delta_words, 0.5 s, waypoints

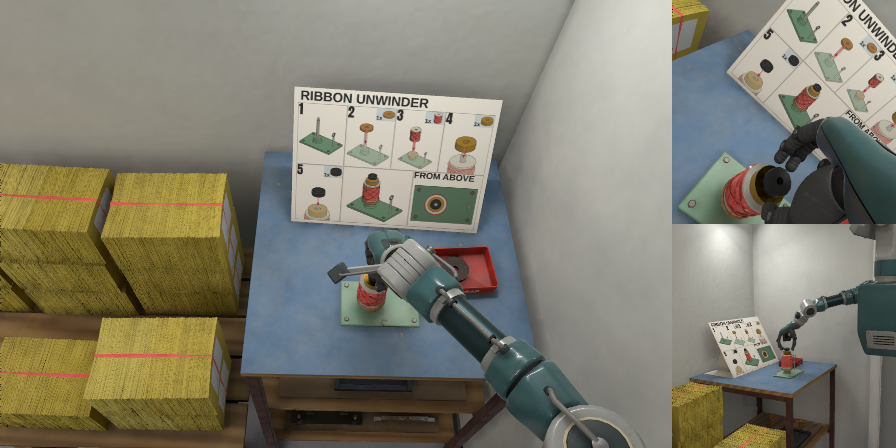R 110 862 475, 1 100 1, -9 0 100, 40, tips 15 19 124, 24 74 125, 6 74 125, -10 40 66, -22 39 59. Base. Camera 1821, 3 83 56, 100 -4 0

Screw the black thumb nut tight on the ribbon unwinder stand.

R right 1 away 1 ccw 42 close 1t500500500i500500500m500500500r500500499l500500500 B500500500
